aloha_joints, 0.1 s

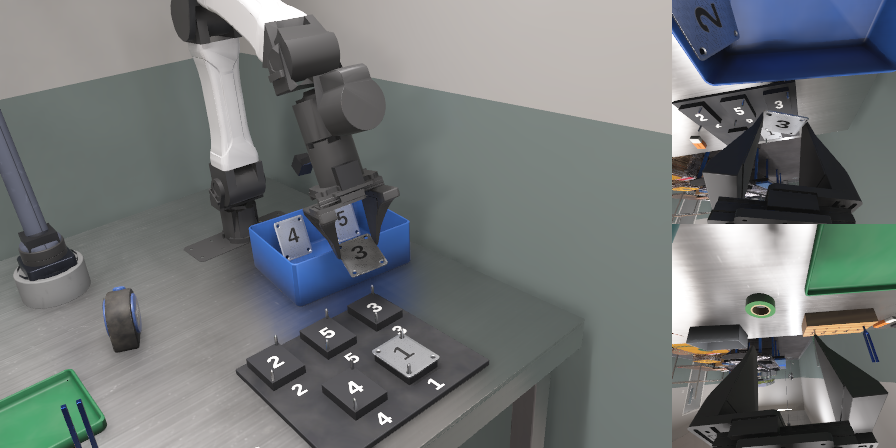R joints -1 -34 135 40 87 -9, 306 -302 122, 64 4 -77, -13 99 -6, 75. L joints 4 -2 112 49 93 -19, 368 302 96, 34 3 -94, 35 93 15, 50. Camera 910 -135 476, -71 54 -45, 63 77 -8
[0.067, -0.028, 1.958, 0.863, 1.621, -0.324, 0.67, -0.012, -0.598, 2.350, 0.693, 1.524, -0.152, 1.00]

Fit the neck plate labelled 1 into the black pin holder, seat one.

[0.076, -0.025, 1.904, 0.985, 1.657, -0.476, 0.53, -0.012, -0.598, 2.350, 0.693, 1.524, -0.152, 1.00]
